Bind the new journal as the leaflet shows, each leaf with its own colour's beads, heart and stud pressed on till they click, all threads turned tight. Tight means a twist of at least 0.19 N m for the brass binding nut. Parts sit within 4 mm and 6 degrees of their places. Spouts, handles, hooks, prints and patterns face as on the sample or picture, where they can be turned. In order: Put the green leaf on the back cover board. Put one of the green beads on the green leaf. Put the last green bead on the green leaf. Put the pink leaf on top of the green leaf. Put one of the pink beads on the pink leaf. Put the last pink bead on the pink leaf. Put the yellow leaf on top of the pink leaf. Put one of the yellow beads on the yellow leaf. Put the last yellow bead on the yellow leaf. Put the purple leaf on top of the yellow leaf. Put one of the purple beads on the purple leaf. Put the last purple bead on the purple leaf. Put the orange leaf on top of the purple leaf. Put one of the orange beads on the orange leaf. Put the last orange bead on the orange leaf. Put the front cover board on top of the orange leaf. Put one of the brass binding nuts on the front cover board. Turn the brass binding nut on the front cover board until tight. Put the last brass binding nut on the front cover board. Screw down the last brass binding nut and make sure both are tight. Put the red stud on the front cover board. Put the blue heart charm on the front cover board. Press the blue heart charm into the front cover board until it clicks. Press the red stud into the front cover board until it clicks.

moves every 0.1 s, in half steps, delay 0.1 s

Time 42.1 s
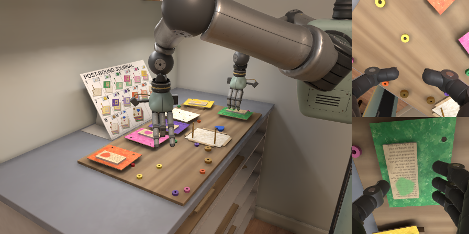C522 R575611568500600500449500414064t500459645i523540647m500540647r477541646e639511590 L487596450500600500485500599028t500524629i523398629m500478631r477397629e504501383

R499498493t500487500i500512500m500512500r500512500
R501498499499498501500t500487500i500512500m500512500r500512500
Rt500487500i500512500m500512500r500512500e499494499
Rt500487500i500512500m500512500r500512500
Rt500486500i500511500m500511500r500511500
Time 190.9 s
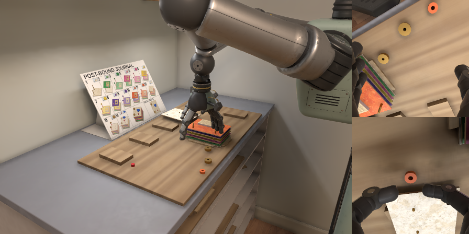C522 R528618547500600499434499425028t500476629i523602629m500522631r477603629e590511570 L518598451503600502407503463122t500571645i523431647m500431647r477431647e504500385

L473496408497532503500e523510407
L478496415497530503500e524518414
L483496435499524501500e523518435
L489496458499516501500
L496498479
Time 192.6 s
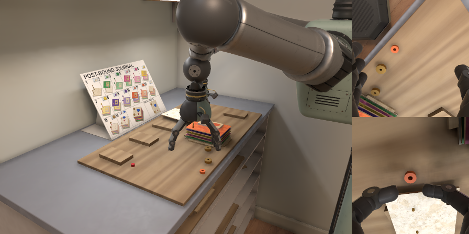C522 R528618547500600499434499425028t500476629i523602629m500522631r477603629e590511570 L513597433501600501401501485122t500571645i523431647m500431647r477431647e511504363

R500526500501500499500
R500532500
R501530501
R503522500
R504516499
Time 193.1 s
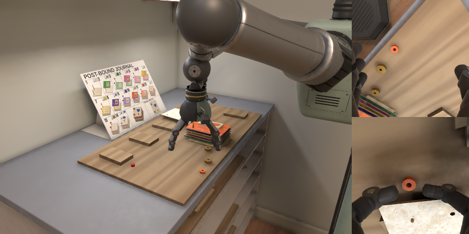C522 R527626547501600500434500425028t500476629i523602629m500522631r477603629e587516569 L513597433501600501401501485122t500571645i523431647m500431647r477431647e511504363

hold
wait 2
Li500498499m500499500r500498499
Lt500501500i500490497m500498500r500489496
Lt500503500i500478491m500497500r500478491
Lt500504500i500475488m500496500r500476488
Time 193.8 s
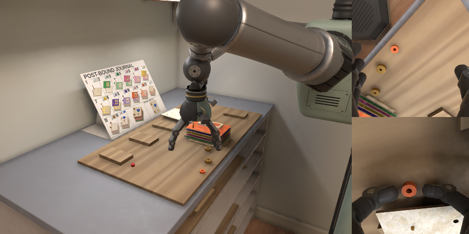C522 R527626547501600500434500425028t500476629i523602629m500522631r477603629e587516569 L513597433501600501401501485126t500572645i523421644m500429647r477420643e511504363

Li500482490r500482490
Li500488491r500488492
Li500491493r500491493
hold
R503500500
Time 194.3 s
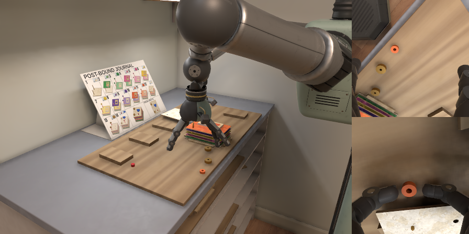C522 R527626547501600500434500425028t500476629i523602629m500522631r477603629e587516569 L513597433501600501401501485126t500575645i523398630m500426647r477399631e511504363

R503502500t500505500m500496500 Lt500497500m500504500
R501504501t500507500m500495500 Lt500493500m500507500
R501504501m500495500 Lt500491500m500510500
Rm500495500 Lt500490499m500510499
R503502500499498501500m500495500 Lt500491499m500510499
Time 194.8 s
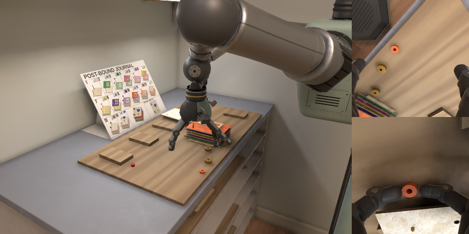C522 R527627547500600500434500425018t500482629i523602629m500517631r477603629e587517569 L513597433501600501401501485115t500568646i523397629m500435647r477399631e511504363

Rt500502500m500495500 Lt500492499m500510499
Rt500498499m500499499 Lt500494499m500510500
Rt500499499i500496503m500498498r500496503 Lt500494500m500511501
Ri500494505r500495504 Lt500493500m500511499
Rt500501500i500494505m500497500r500495504 Lt500492500m500512494
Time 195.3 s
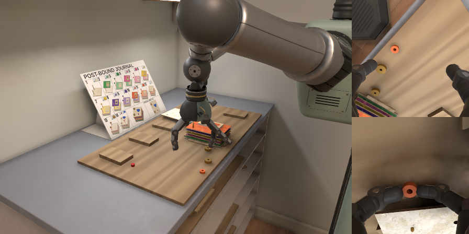C522 R527627547500600499435499424015t500482628i523601631m500514630r477601630e587517570 L513597433501600501401501485089t500557645i523397629m500451647r477399631e511504363

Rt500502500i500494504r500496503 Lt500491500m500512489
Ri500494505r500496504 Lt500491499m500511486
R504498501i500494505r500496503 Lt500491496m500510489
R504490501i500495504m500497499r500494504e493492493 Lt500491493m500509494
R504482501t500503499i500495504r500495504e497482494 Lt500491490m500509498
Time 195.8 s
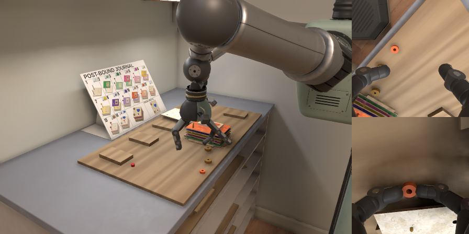C522 R527626547500600499435499424014t500482629i523596635m500514631r477596634e588516570 L513597433501600501401501485055t500543642i523397629m500471631r477399631e511504363

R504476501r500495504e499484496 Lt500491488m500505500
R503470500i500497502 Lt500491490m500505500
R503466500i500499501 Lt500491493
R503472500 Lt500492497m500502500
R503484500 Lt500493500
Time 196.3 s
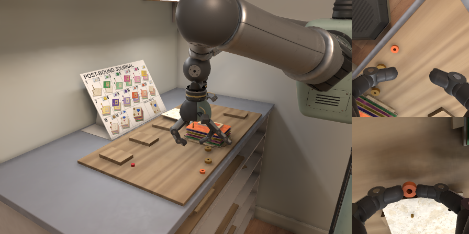C522 R527620547500600499435499424012t500483629i523593637m500513631r477591638e589511570 L513597433501600501401501485035t500530628i523397629m500478631r477399631e511503363

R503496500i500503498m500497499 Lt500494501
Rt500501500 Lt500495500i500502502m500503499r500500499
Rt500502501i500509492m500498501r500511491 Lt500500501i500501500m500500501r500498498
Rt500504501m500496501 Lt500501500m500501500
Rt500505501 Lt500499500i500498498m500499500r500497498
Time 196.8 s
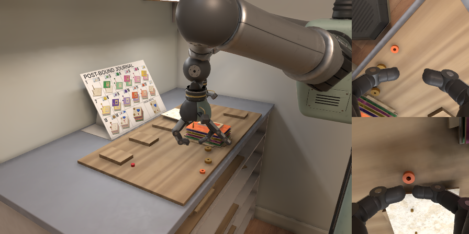C522 R527619547500600499435499424005t500486629i523597634m500509630r477598633e589511570 L513597433501600501401501485028t500525629i523400632m500479631r477401632e511503363

Rt500505500m500495500 Lt500499500i500498498m500499500r500496496
R503498500t500498500i500504496m500505500 Lr500497497
R503494500t500493500m500510500 Li500496496
R503492500t500490500m500513500 Li500497498
Rt500489500i500507494m500512500
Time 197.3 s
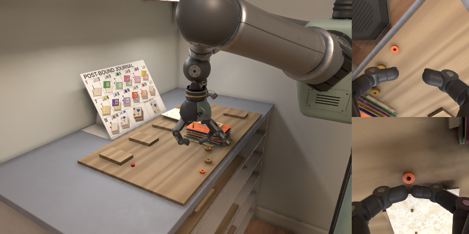C522 R527618547500600499435500424013t500484629i523598634m500514630r477602629e589511570 L513597433501600501401501485028t500524629i523401632m500478631r477397629e511503363

Li500496497
Ri500504496 Li500498498
Rt500498500
Li500499499
hold
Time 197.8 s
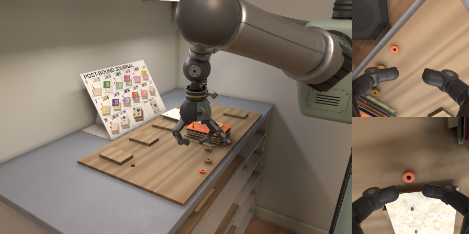C522 R527618547500600499435499424028t500476629i523602629m500522630r477602629e589511570 L513597433501600501401501485028t500524629i523400631m500478631r477397629e511503363

R503508500501500499500
R504522501
R504530501
R503530500
R501524501
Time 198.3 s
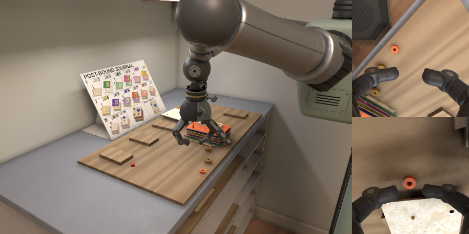C522 R527624547501600500435501424028t500476629i523602629m500522630r477602629e588514569 L513597433501600501401501485028t500524629i523399630m500478631r477397629e511503363

R503518500
R503510500
hold
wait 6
R503500500t500504500m500498500
R503504500500500503500t500506500m500495500
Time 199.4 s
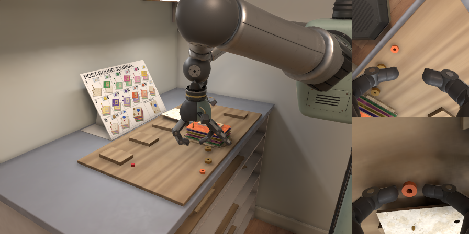C522 R527627547501600500435500424027t500477629i523602629m500522630r477602629e587516569 L513597433501600501401501485028t500524629i523399630m500478631r477397629e511503363

hold
Rt500504500m500495500
Rm500495500
Rt500502500m500495500
Rt500503500m500498500
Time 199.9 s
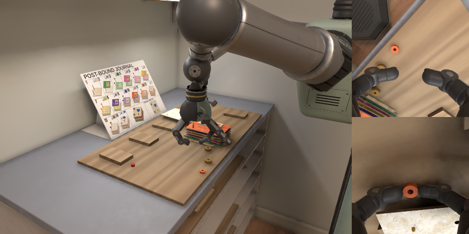C522 R527627547500600500435500424016t500482629i523602629m500516630r477602629e588516570 L513597433501600501401501485028t500524629i523399630m500478631r477397629e511503363

Rt500500499i500499501m500498499r500499501
Ri500497503r500496503
Rt500501499i500496504m500496498r500495504
Ri500494505r500495504
R504498501i500494505m500497499
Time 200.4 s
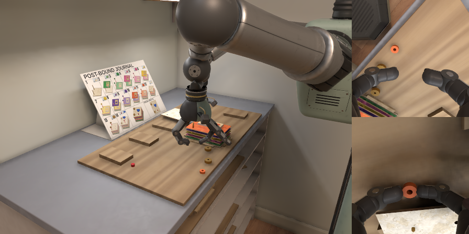C522 R527627547500600500435500424015t500482628i523600631m500514630r477600631e588517570 L513597433501600501401501485028t500524629i523399630m500478631r477397629e511503363

R504492501r500496504
R503486503i500495504r500495504
R501478501r500494505
R501472499t500502499r500497502
R501468499
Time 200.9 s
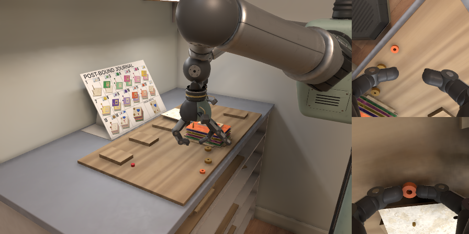C522 R527624547499600500435500424015t500482629i523595636m500514630r477594637e589514570 L513597433501600501401501485028t500524629i523399630m500478631r477397629e511503363

R503468500e501478496
R503478500i500499501r500499501
hold
hold
Ri500502499r500501499
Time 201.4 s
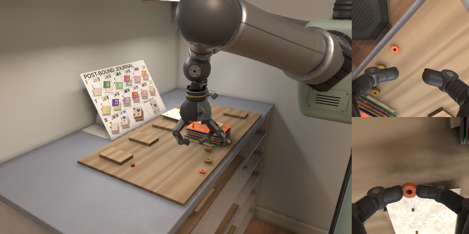C522 R527619547500600500435500424014t500482629i523594637m500514630r477592638e589511570 L513597433501600501401501485028t500524629i523399630m500478631r477397629e511504363

R503496500 L504500501500502500500
R503480497500494500500 L510514504500504500500
R500462492500486500500r500499500 L518530510500508500500
R496454479500480500500 L527546516500512500500
R493456462500476500500r500498501 L531558520500516500500
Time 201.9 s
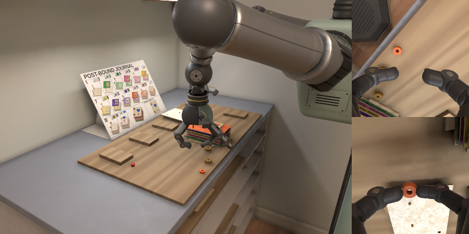C522 R527612545500600500442500419014t500482629i523594636m500514630r477592637e590507569 L516603435501600501400502491028t500524629i523399630m500478631r477397629e508505367

R490462445499472499500 L531562520501516501500
R486472435499468499500 L530558518501514501500e477520548
R483480421500468500500 L524544513501510501500
R482486411500466500500e456486448 L517528509500508500500e487522524
R482490405500466500500e454488442 L511514503
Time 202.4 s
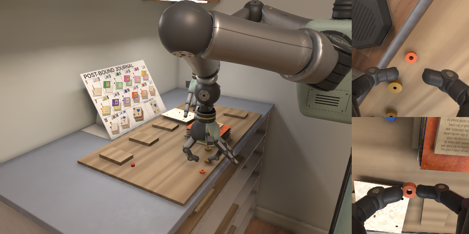C522 R522605523501600500471500404014t500482629i523594636m500514630r477591638e582502559 L523618440501600500400501503028t500524629i523398630m500478631r477397629e502511378

R481490407500468500500e455492440
R482490411500470500500e458496440
R483490421500474500500e465498445
R487494439499478501500e475500457
R493496459499486501500
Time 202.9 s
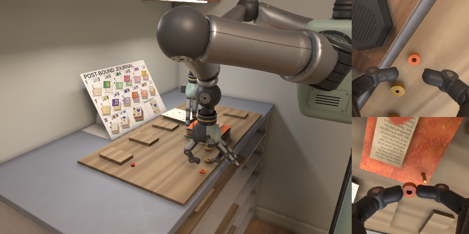C522 R518603503501600500494500400014t500482629i523594636m500514630r477591638e572500544 L523618439501600500400501503028t500524629i523398630m500478631r477397629e502512378

R499496482500494500500
hold
hold
hold
hold
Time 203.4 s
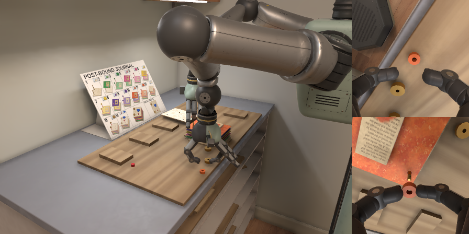C522 R517603501501600500497500400014t500482629i523594636m500514630r477591638e571500542 L523618439501600500400501503028t500524629i523398630m500478631r477397629e502512378

hold
R504508501499498501500 L499512499
R504516501 L494524497501500501500
R503518503 L497530497e496530496
R503514500 L500530500e494538497
R503512500 L503524500e496532499
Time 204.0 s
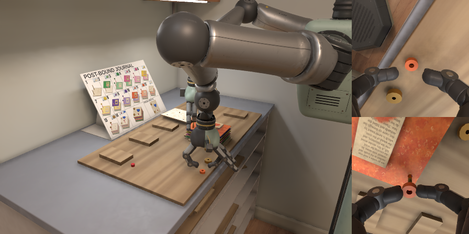C522 R517606501500600499498499400014t500482629i523594636m500514630r477591638e571502543 L522623439501600501400501503028t500524629i523398630m500478631r477397629e501518377

R503514500 L503516500
R504520501
R504524501 L504500501
R501522501
R503518500
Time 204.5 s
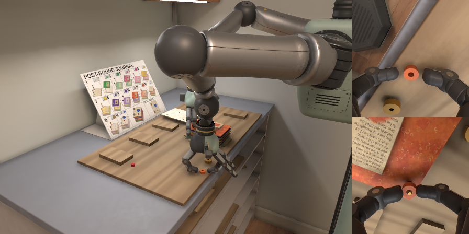C522 R517613501500600499498499400014t500482629i523594636m500514630r477591638e569505543 L522626439501600501400501503028t500524629i523398630m500478631r477397629e501520378

R503510500
hold
L503498500
hold
Ri500501499m500498500 Lt500498500i500499499m500502500
Rt500501500m500499500 L503502500t500495500m500505500
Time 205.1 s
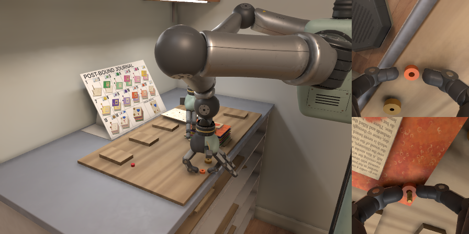C522 R517614501500600499498499400014t500482629i523594636m500514630r477591638e569506543 L522626439501600501400501503028t500524629i523398630m500478631r477397629e501520378

Rt500499500i500501500m500500499 L503506500
R503498500500502500500m500501499 L503504500499500499500t500496500m500505500
R503496500t500498500 Lt500497500m500505500
R503486500500500500500i500501500m500502500 Lm500505500
R501474501t500497500i500499501m500503500 Lt500497500m500505500
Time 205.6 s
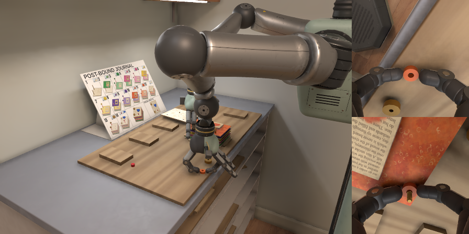C522 R517614501500600499497499400017t500481629i523594636m500515630r477591638e569506543 L521627439501600501400501503017t500519628i523399631m500485630r477397629e501520378

R501462501t500498500i500502499m500503500r500503498 Lt500501500i500499499m500501500r500501501
R503456503t500499500i500505496m500503500r500507495 Li500501501m500501499r500505504
R501464516i500505496r500509494 Lt500499500i500503502m500503499r500506505
R498476530i500506495r500507494 Li500503502r500506505
R494490548500512500500i500504496r500505496e513492516 Li500502502r500505504
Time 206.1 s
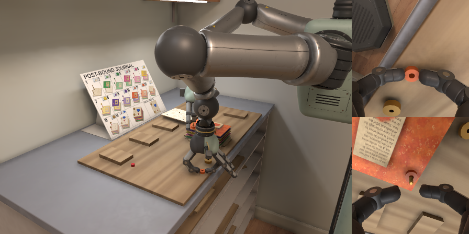C522 R517604504500600499497499400023t500479628i523599633m500519630r477599632e572501545 L522627439501600501400501503015t500519628i523403633m500486630r477403633e501520378

R490498566500524500500i500504497m500500501 L503500500i500505504r500506504
R488504585500530500500 L503494500
R487510598500532500500i500503497 L503486500t500498500i500503502r500503502
R487514603500532500500 L504478501
R486514605500532500500i500501499 L503472500t500497499i500501500m500503499r500501501
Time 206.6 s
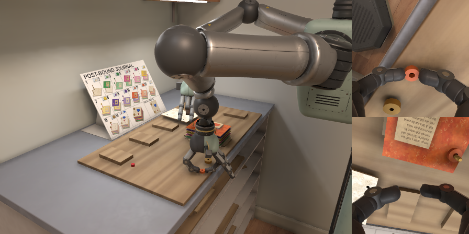C522 R512606527501600499471499404023t500479629i523602629m500519631r477602629e576504553 L522624439501600501400501503015t500519629i523407637m500486630r477408637e501519377

R486514602501532501500 L503468500i500502501
R486514602501532501500 L503468500
R486514599500530500500 L503478500
R487512589500526500500e493522499
R491510571501522501500
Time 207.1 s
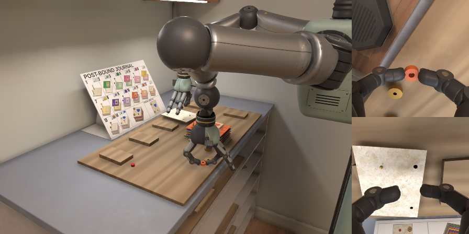C522 R507610551501600499447499415023t500479629i523603629m500519631r477602629e577510557 L522618439501600501400501503014t500518629i523408637m500486630r477409638e502516375

R494504548501514501500
R500500523
R503498506501502501500
hold
hold
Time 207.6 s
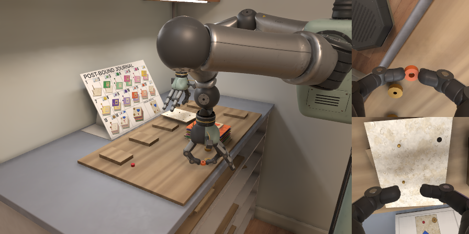C522 R506611560500600499439500421023t500479629i523603629m500519631r477602630e577511557 L522618439501600501400501503014t500518629i523408637m500486630r477409638e502516376

Rt500500501
Rt500494507i500496504m500506506r500496503
Rt500479515i500487510m500523515r500488509
Rt500459517i500478515m500542516r500479514
Rt500456511i500478513m500546509r500477513
Rt500466503i500483509m500532501r500482509
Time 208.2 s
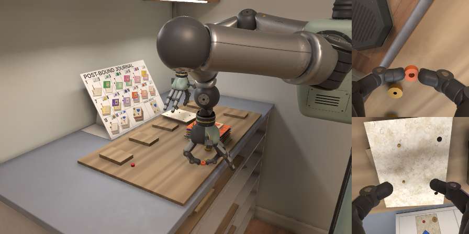C522 R506611560500600500439500421079t500453646i523587640m500550648r477588640e577511557 L522619439501600500400501503014t500518629i523408637m500486630r477409638e502516376

Rt500479497i500490504m500516497
Rm500506499
hold
R503502500t500498499i500499500m500499500 L503498503
R503516497m500499500 L508494514499508501500
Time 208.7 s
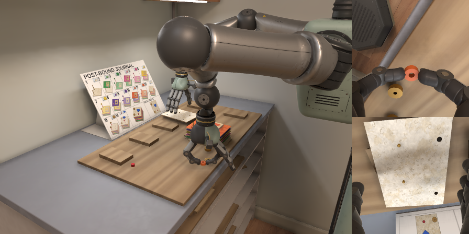C522 R506611560500600500439500421126t500425645i523574647m500574647r477574646e577512557 L522619439501600501400501503014t500518629i523408637m500486630r477409638e502516376

R503532497501500499500m500499500 L513488530499516501500
R503540500e487542493 L518482547500524500500e488480559
R503542500 L522480559500528500500e488476574
R504532501 L525478565501532501500e491478576
R503520500 L528476568501534501500e495480578
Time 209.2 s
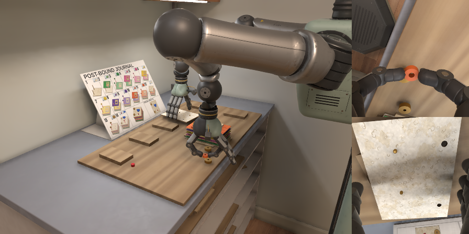C522 R506621560501600500439501421126t500425645i523573647m500573647r477574646e575519557 L526614452501600500403501526014t500518629i523408638m500486630r477409638e499511392

L528476565500534500500e498482575
R504502499 L527476567500534500500e504482578
R503498500 L527478567501534499500e508484574
L527478567501534499500e510484567
L525478565501534501500
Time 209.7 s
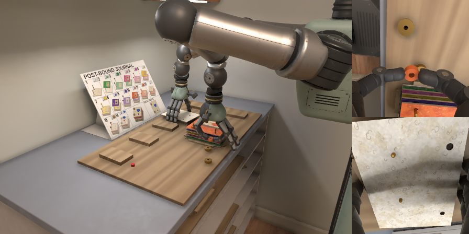C522 R506623560500600500439500421126t500425645i523573647m500573647r477574646e575520557 L533608471501600500417501555014t500518629i523408638m500486630r477409638e500506413

L525478565501532501500
L525478562501530499500
L521480555500528500500
L517484542501524501500
L513490527501516501500
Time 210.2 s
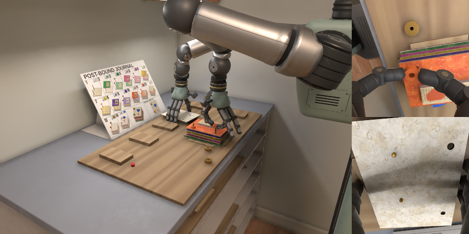C522 R506623560500600500439500421126t500425645i523573647m500573647r477574646e575520557 L538603487500600500435500576014t500518629i523408638m500486630r477409638e504502428

L507494513
L503496503
L501498499501500499500
hold
L501500499500500500500
